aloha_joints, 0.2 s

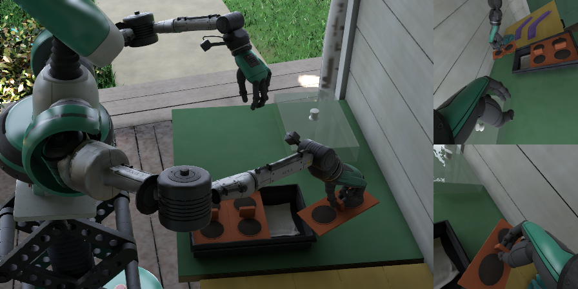R joints 114 52 -115 84 92 -42 13, 642 -256 932, 1 -1 -100, 94 34 1, 7, tips 15 32 125, 21 55 122, 5 54 119, -10 40 66, -22 39 59. L joints 82 49 -61 102 91 -72 -13, 520 107 1000, 0 0 -100, -46 89 0, 26, tips 15 -27 124, 24 -67 125, 6 -67 125, -10 -40 66, -21 -39 59. Torso joints 226. Base. Camera 155 -1150 1856, 17 77 -61, 98 -21 -1
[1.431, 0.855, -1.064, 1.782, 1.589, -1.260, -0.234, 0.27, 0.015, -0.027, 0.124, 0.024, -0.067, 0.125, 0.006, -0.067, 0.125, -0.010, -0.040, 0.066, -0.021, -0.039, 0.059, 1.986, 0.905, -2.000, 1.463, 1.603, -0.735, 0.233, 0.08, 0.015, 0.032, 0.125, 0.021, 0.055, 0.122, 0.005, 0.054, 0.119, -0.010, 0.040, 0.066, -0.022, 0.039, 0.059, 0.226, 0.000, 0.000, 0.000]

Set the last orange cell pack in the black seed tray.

[1.425, 0.856, -1.066, 1.781, 1.587, -1.255, -0.237, 0.27, 0.014, -0.027, 0.124, 0.024, -0.067, 0.125, 0.006, -0.068, 0.125, -0.010, -0.040, 0.065, -0.021, -0.039, 0.059, 1.927, 0.948, -1.919, 1.488, 1.779, -0.765, -0.122, 0.00, 0.015, 0.042, 0.123, 0.020, 0.051, 0.121, 0.005, 0.050, 0.117, -0.010, 0.040, 0.066, -0.021, 0.039, 0.059, 0.229, 0.000, 0.000, 0.000]
